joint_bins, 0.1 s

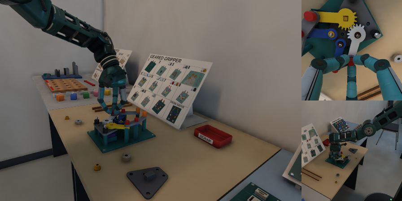R joints -8 39 33 -42 -74 -81, 571 -4 81, 0 0 -100, -20 98 0, 9, tips 0 -14 152, 10 6 152, -11 7 153. Torso joints 833. Base. Camera 203 -489 318, 73 61 -31, 66 -75 7

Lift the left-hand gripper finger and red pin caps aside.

128 127 130 128 127 127 0 128 128 128 128 128 128 128 128 128 128 128 128 128
